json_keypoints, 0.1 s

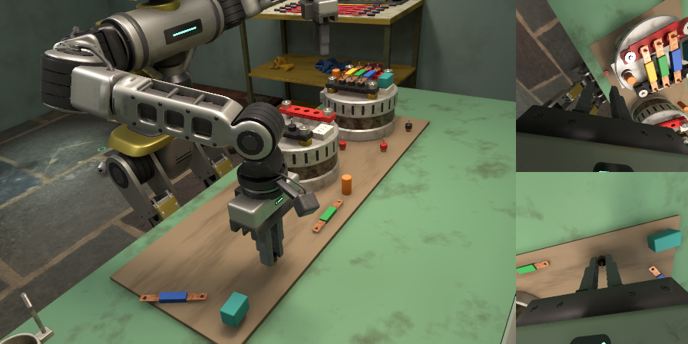R 565 -310 890, 0 -1 -100, 1 -100 1, 15. L 330 251 1032, 0 0 -100, 77 -64 0, 29. Base. Camera 890 -689 1338, -56 64 -52, 79 61 -10
{"right": {"points": [564.9, -308.9, 1010.0, 565.3, -292.5, 889.9, 565.5, -327.0, 890.2]}, "left": {"points": [329.7, 251.4, 1151.8, 348.9, 235.1, 1031.9, 311.2, 266.6, 1031.6]}, "base": [0.0, 0.0, 0.000]}

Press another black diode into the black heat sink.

{"right": {"points": [544.7, -272.0, 1037.4, 544.9, -262.6, 917.4, 545.1, -282.6, 917.5]}, "left": {"points": [329.4, 251.6, 1151.9, 348.8, 235.1, 1032.0, 310.7, 266.9, 1031.7]}}
